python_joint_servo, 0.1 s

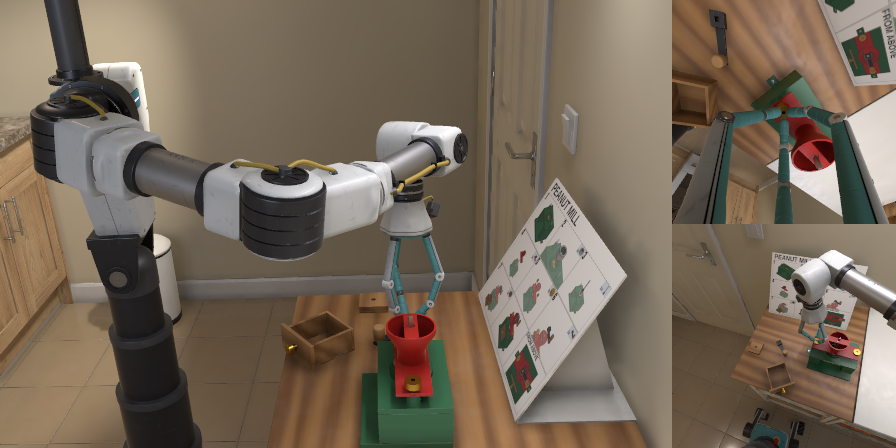R joints 82 38 -87 93 -102 97 -55, 515 -153 138, -1 -17 -99, 34 -93 16, 11, tips 0 -12 199, 10 6 200, -10 6 200. Torso joints 465. Camera 430 -1231 779, -2 92 -40, 100 0 -6
arm.servo_j([1.428, 0.656, -1.524, 1.624, -1.781, 1.684, -0.955])
arm.gripper.move(0.011)
arm.move_thumb(0.000, -0.012, 0.199)
arm.move_index(0.010, 0.006, 0.200)
arm.move_middle(-0.010, 0.006, 0.200)
torso.move(0.465)

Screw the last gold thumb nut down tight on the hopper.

arm.servo_j([1.449, 0.656, -1.554, 1.623, -1.764, 1.666, -1.537])
arm.move_index(0.011, 0.006, 0.200)
